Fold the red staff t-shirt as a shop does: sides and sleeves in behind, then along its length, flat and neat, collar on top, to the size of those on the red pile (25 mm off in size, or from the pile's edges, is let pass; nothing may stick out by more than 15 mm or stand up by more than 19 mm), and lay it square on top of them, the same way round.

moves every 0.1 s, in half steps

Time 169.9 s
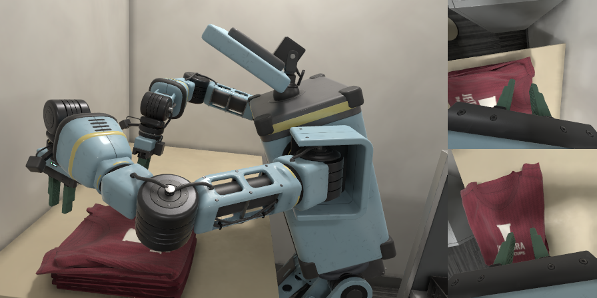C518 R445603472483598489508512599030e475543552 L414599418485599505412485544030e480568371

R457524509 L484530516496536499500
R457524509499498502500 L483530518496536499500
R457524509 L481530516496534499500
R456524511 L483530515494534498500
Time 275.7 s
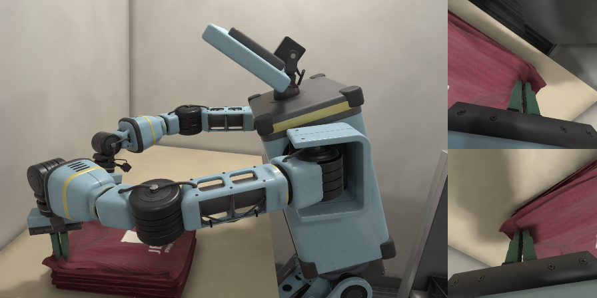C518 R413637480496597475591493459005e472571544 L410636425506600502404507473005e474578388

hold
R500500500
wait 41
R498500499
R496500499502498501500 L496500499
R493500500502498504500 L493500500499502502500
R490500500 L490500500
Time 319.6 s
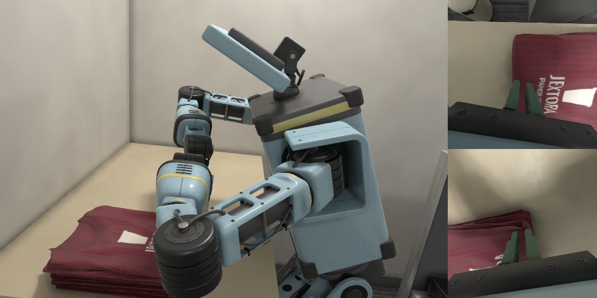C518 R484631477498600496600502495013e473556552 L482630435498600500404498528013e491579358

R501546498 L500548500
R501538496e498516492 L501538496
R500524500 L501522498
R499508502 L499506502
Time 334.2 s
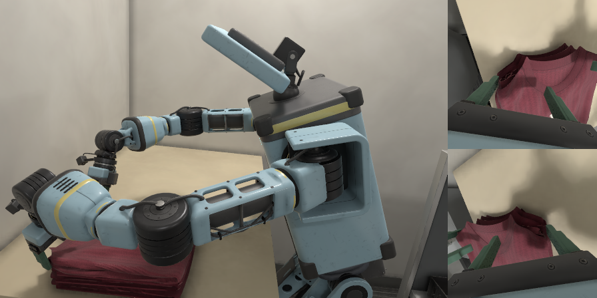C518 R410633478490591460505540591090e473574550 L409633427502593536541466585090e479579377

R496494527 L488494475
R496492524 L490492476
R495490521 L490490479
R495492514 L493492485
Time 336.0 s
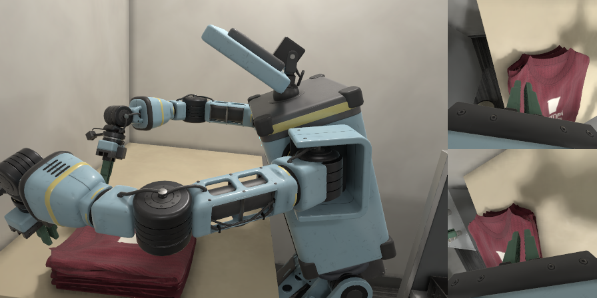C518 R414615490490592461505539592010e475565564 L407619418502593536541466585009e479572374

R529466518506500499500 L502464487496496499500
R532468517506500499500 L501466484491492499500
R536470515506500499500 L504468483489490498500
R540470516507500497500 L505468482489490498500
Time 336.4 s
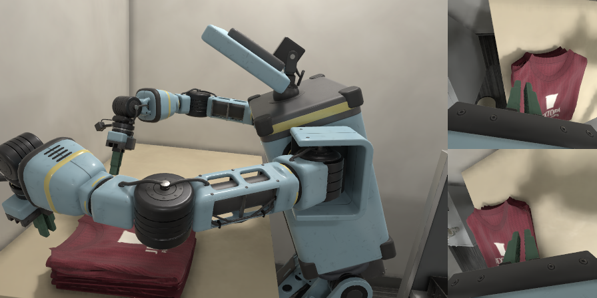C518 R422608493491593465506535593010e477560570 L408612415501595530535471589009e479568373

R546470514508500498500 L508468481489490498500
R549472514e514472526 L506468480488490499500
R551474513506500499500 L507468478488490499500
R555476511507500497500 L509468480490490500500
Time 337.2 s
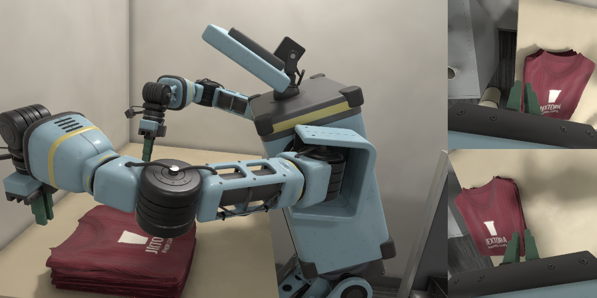C518 R446598499492596474507526596010e484551581 L412599405500599515521486597009e482560368

R575484508508500498500 L515474474488490499500
R577486504e516476516 L514476473489490498500
R581488505506500499500 L515476471489490498500
R584492504507500497500 L518478471489490498500
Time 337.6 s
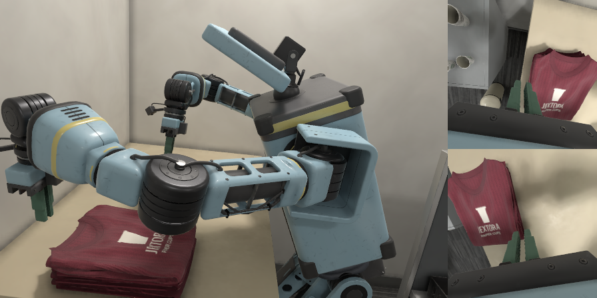C518 R461595500492597478507522597010e488547586 L415594400500600508514493599009e484557365

R580496504507500497500 L518480474491492499500
R573496504506500499500 L514482476493492500500
R558498501504500498500 L511488481493494500500
R542498499e504484501 L507492486494496498500
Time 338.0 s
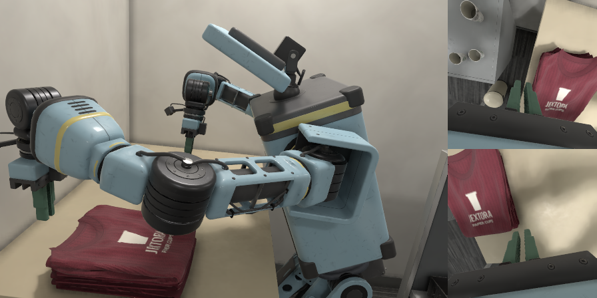C518 R477594501493598483507518598010e489544587 L418590395500600501508499600009e486555363

R523500499e506490499 Le505488496
L501498498
R500500500
hold
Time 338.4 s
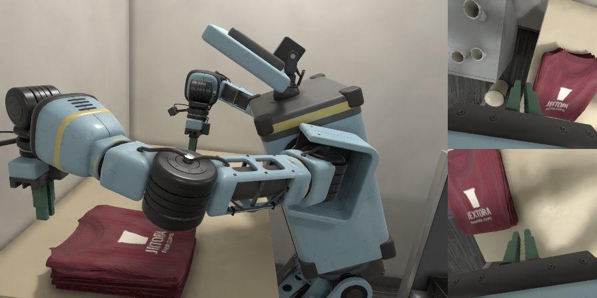C518 R480594501494598483507518598010e490543587 L419589394500600500508500600009e486553362

hold
hold
hold
R500498500
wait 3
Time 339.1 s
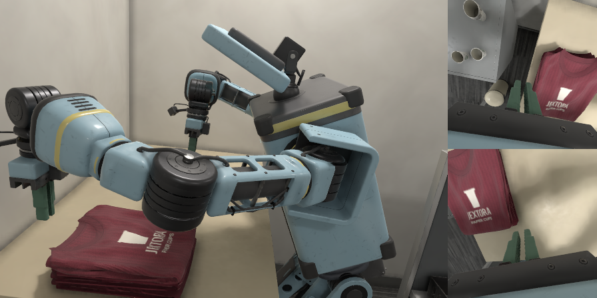C518 R480594501494598483507518598010e490543587 L419590394500600500508500600009e486553362

R492504497500504500526 L499504502500494500527
R485510494501512498500 L498510506500488500500
R477514491499518497500 L498516511500482500500
R468518490499524497500 L498520513500478500500
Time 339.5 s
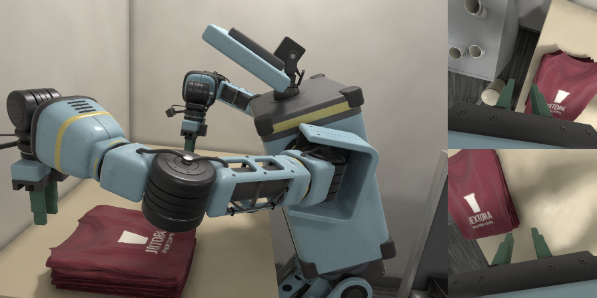C518 R477595500494598483515517597036e488544585 L418591395500600500500500600036e486554363

R461522490499528497500 L499524516500474500500
R459522489498530496500 L498526518502472501500
R457522488498532496500 L495526518502470501500
R457524488499532494500 L495526518500470500500
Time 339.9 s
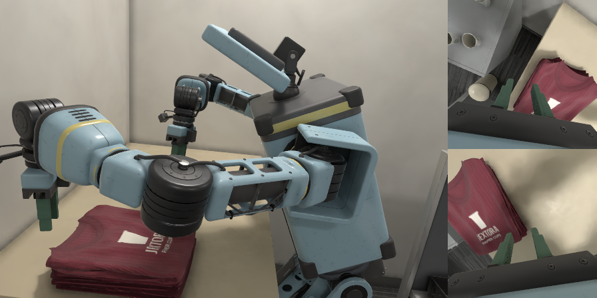C518 R468600497493598484537517591036e485546582 L418597399500600501479499598036e485556363

R459524486499532494500 L496526519500470500500
R459524486498532496500 L496526519500470500500
R459522486499532497500e488502479 L498526518500470500500
R457524488499532497500 L498526518500468500500
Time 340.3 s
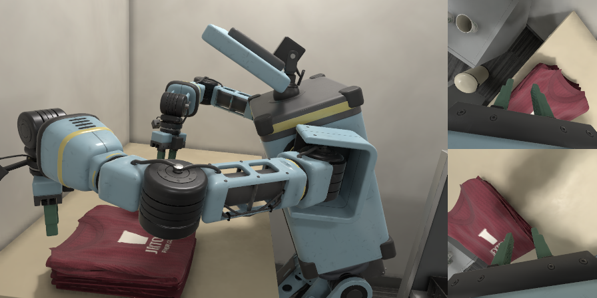C518 R460605494493599485556516581036e482548577 L417602403500600500460500592036e483559365

R457522488499532497500 L496526519502470501500
R457524488498532496500 L496526519502470501500
R456522487498532496500 L496526519500470500500
R457524488498532496500 L498526518500470500500
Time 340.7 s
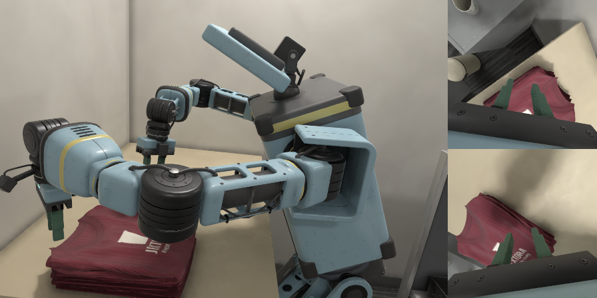C518 R450610491493599487576514563036e479551572 L416608407499600501438499578036e482561367

R457524488498532496500 L496526517500470500500
R459524486498532496500 L496526517500470500500
R459524486499532497500 L496526519500470500500
R457524488499532497500 L496526519502470501500
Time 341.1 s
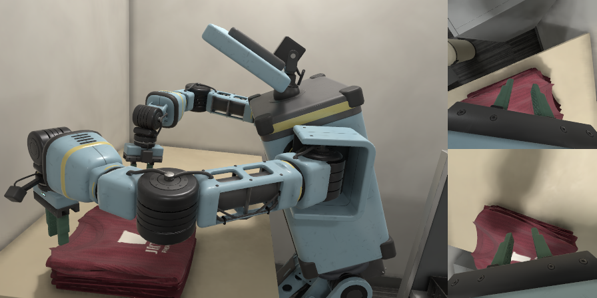C518 R442615489493599487588512546036e476554565 L416613410499600500423499564036e481564370

R457522488498532496500 L496526519502470501500
R459522489499532494500 L498528518500470500500
R457524488499532494500 L496526519500468500500
R459524486499532497500 L498526518500470500500
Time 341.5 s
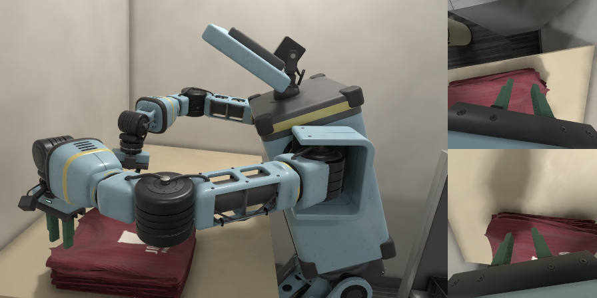C518 R431621486494599489598508520036e474557558 L415619415499600500409499542036e480567372

R459524486499532497500 L498526518500470500500
R459522486499532497500 L498526518500470500500
R462520488498530496500 L496524517502472501500
R466520489498526496500 L497522515502476501500
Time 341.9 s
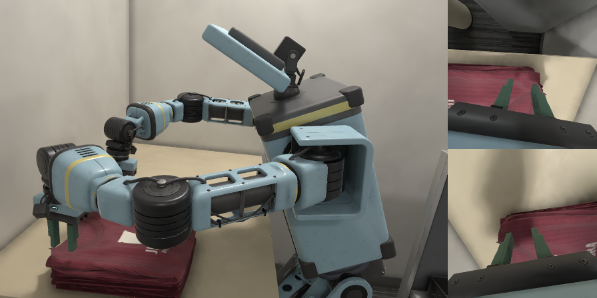C518 R423626483494599490600505497036e472561550 L414625419498600500402498521036e478570375

R472514491498520499500 L498516513500480500500
R482514495500514500500 L499514509500486500500
R491530499 L499528504
R496546499500502500500 L500544500
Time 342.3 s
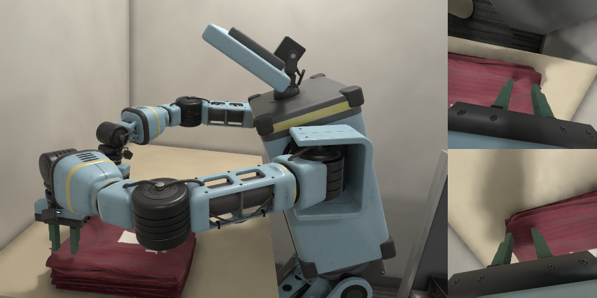C518 R418630482494599490599504486036e472564545 L414629421498600500401498511036e478572376

R498546499 L498546499
R500538500 L498536499
R500520500 L500520500
L500504500
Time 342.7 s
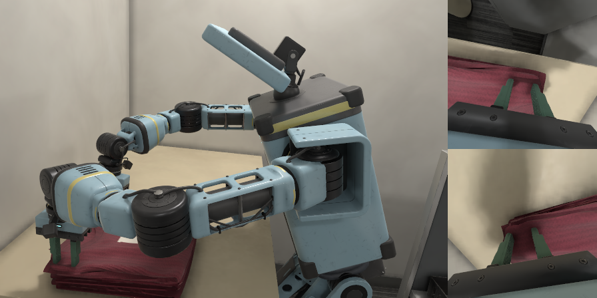C518 R418637482494599490599504485036e472568544 L414637421498600500401498511036e478576377

R502492501 L500488500
R502478501e500480507 L500474500
R500458500 L500458500
R501448498 L507450500
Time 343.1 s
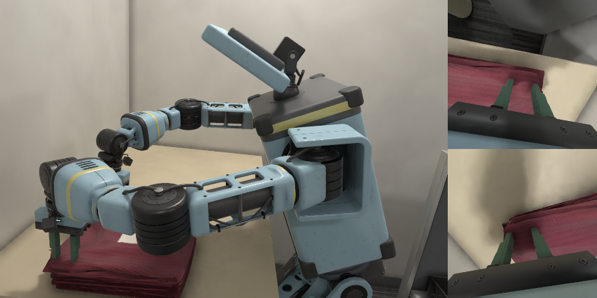C518 R418633482494599490599504485036e472565545 L414632421498600500401498511036e478573376

R506462485 L537466496
R510486471 L569490491
R513500463 L584502487
R511500466 L581500488e537496443
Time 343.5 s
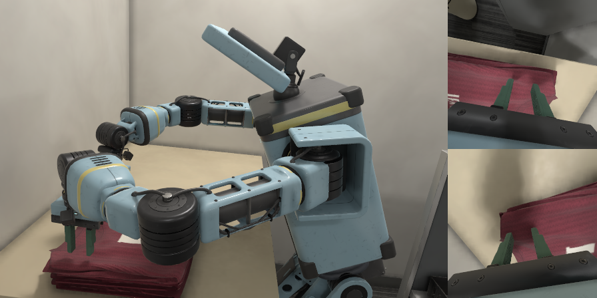C518 R420628477494599490599504485036e471562542 L426628419498600500401498511036e483572367

R506500480 L553500493
R502500494
hold
hold
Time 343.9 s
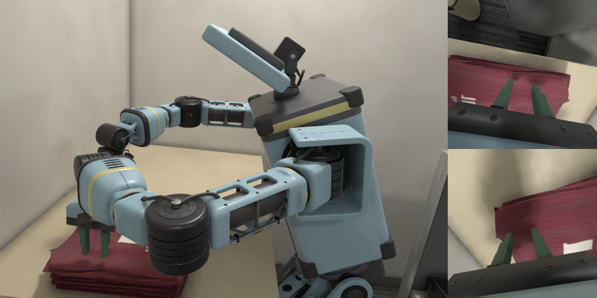C518 R421628474494599490599504485036e471562540 L433628418498600500401498511036e486572362

hold
hold
R500524500 L500522500
R500546500 L500544500
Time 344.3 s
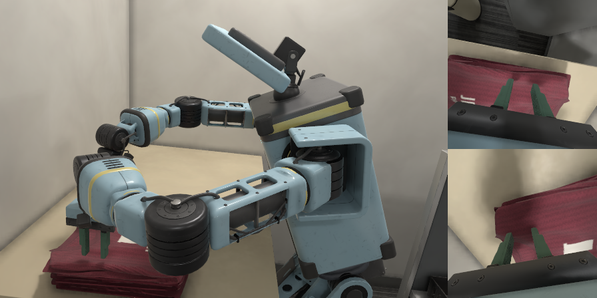C518 R421629474494599490599505485036e471563540 L433629418498600500401498511036e486572362

R500550500 L500550500
R500536500 L500538500
R500522500 L500520500
R500506500 L500506500
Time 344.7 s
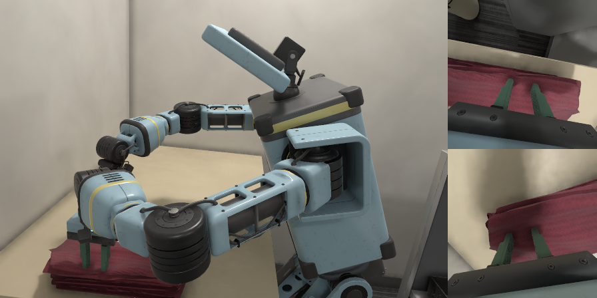C518 R421637474494599490599504485036e471568539 L433637418498600500401498511036e487576363

R500490500 L500490500
R500476500 L500476500
R500458500 L500458500
R503448502 L503450499
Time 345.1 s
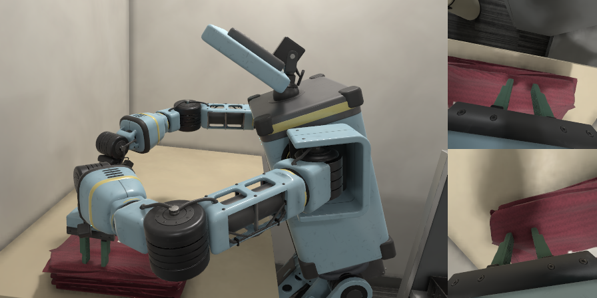C518 R421633474494599490599504485036e471565539 L433632418498600500401498511036e487574362

R524464511503500499500 L516464499
R547488520504500498500 L530488499
R558500525507500497500 L539500500
R558500525507500497500 L540500498
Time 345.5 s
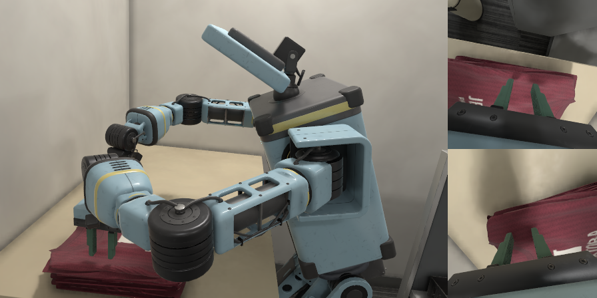C518 R429628478495600493599504486036e472561547 L438628418498600500401498511036e489572359

R559500524507500497500e505482535 L540500498
R555504523507500497500 L536504498
R534522514 L522524500
R513546506 L507544500
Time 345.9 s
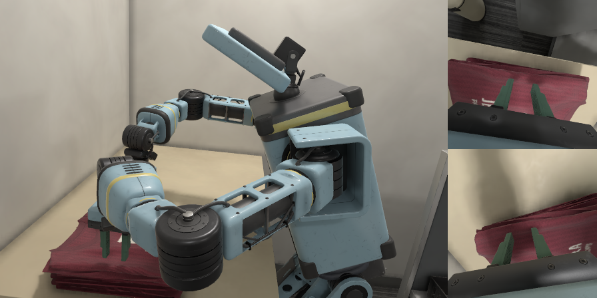C518 R439629482496600497599504486036e473559553 L445628418498600500401498511036e492573356

R500550500 L500548500e501512503
R498538499 L498538499
R500522500 L500520500
R500506500 L500506500
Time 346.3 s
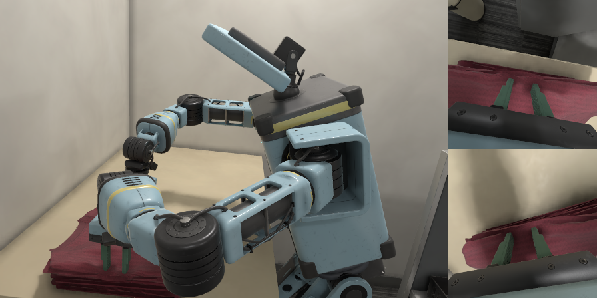C518 R440637482496600497599503486036e472563552 L445637418498600500401498511036e492576356

R500490500 L500490500
R500476500 L500476500
R500458500 L500456500
R503446499 L506448499
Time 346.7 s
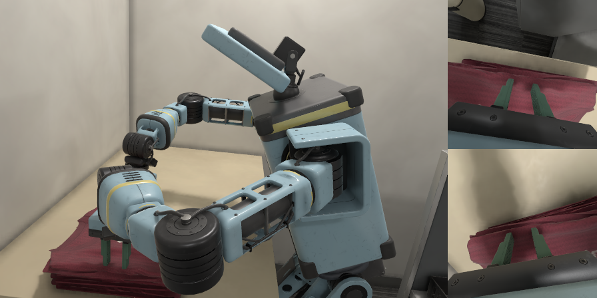C518 R440633482496600497599503486036e473561553 L445632418498600500401498511036e492574356

R521462498 L533466498
R541486494 L560488497
R552500492 L573500497
R549504492 L570504497
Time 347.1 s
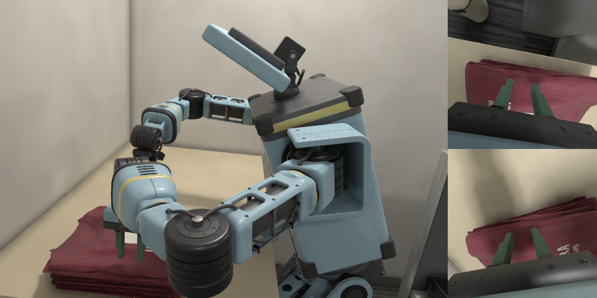C518 R447628481496600497599503486036e473558555 L456628418498600500401498511036e496572351

R529524496 L544524499
R510546500 L516544499
R500552500e499522494 L500548500e501514503
R498540499 L497540501e498508503
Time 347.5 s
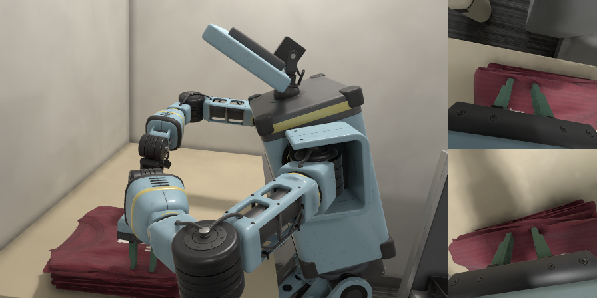C518 R451635481497600497599503486036e473561554 L461635417498600500401498511036e499575349

R498522499 L500522500
R502508501 L501506498
R500490500 L500490500
R500476500 L500476500
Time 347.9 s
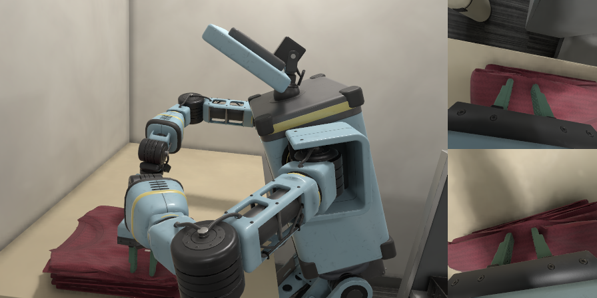C518 R451637480496600497599503486036e473562554 L461636417498600500401498511036e499575350

R500456500 L500458500
R499448497 L503448499
R498462474 L512464501498504499500
R496486449 L524488500499510497500
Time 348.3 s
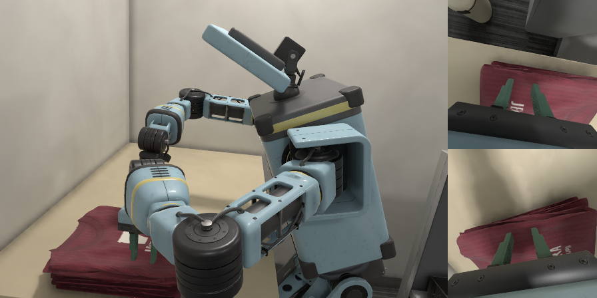C518 R451628479496600497599503486036e473557553 L462628417498600500401498512036e499572349

R495500433 L530500499499514497500
R495502436 L528500498499514497500
R500500461 L519500501
L506500502500502500500
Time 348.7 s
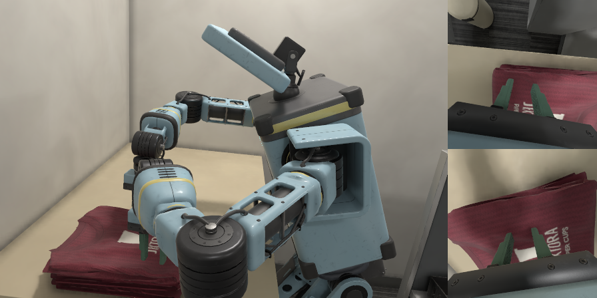C518 R450628467497600497599503486036e471559542 L468627417500600500402500521036e500572348

R499500502
hold
hold
hold
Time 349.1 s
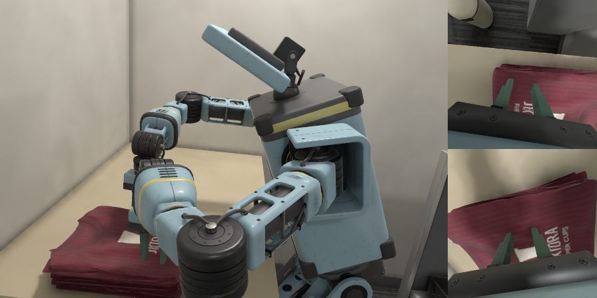C518 R450628467496600497599503486036e471559542 L468627417500600500402500521036e501572348

R500524500 L500524500
R500546500 L500546500
R500550500e499522494 L500550500
R498536499e501514496 L498538499
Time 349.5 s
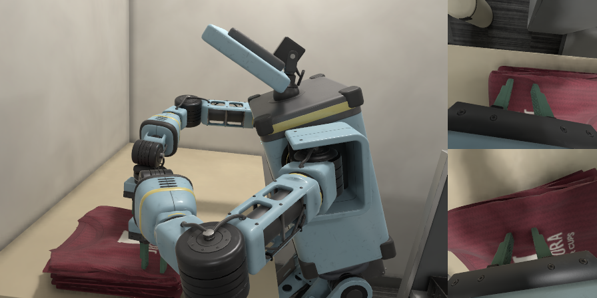C518 R450634467497600497599503486036e471562541 L468634417500600500402500521036e501575348

R500520500e501508498 L500522500
R500506500 L500506500
R500492500 L500492500
R500476500 L500476500
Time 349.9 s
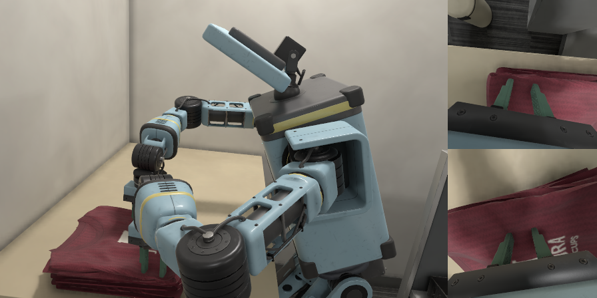C518 R450637467496600497599503486036e471563541 L468637417500600500402500521036e501576348

R500458500 L500458500
R503448502 L499448504
R521464515 L484464523e473480518
R541488528 L467488545
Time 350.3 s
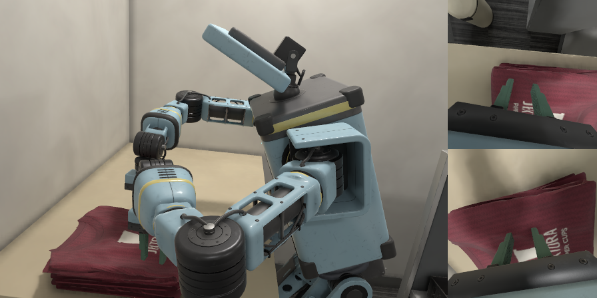C518 R452628468496600497599503486036e471558543 L467628419500600500402500521036e499572349

R548500536 L457498555
R548500536 L457498555
R551500535 L460500555
R548504533e507490536 L463504550
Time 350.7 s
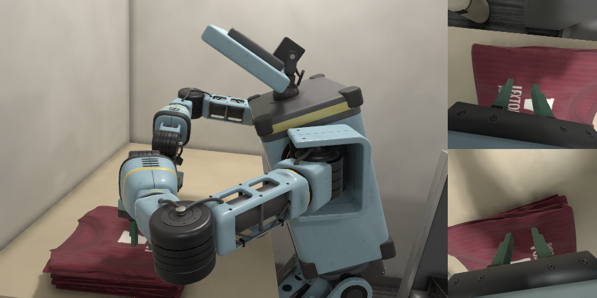C518 R463628475496600497599503486036e473557552 L458627431500600500402500521036e488573360

R529524522 L475524534
R510546507 L490544510
R501552498 L498548499
R499540497 L499538497
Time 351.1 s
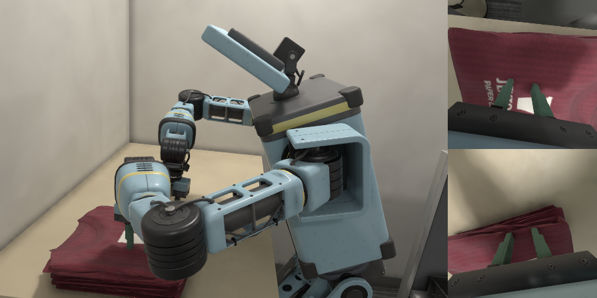C518 R466634478496600497599503486036e473560554 L454634435500600500402500521036e485577365

R500522500 L502522501
L502506501
R499492502 L500490500
R499478502 L500474500
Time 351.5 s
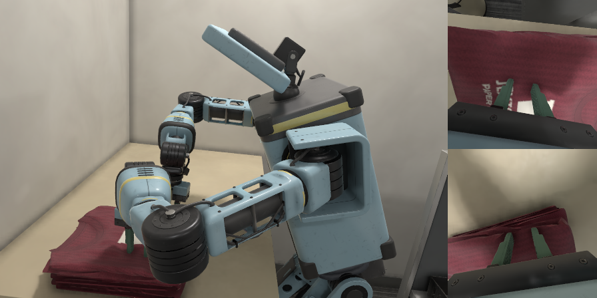C518 R467637478497600497599503486036e473561554 L454637435500600500402500521036e485578365

R500456500 L500456500
R503446499 L506448499
R514462497 L533464491
R523486494 L562488484e523490467
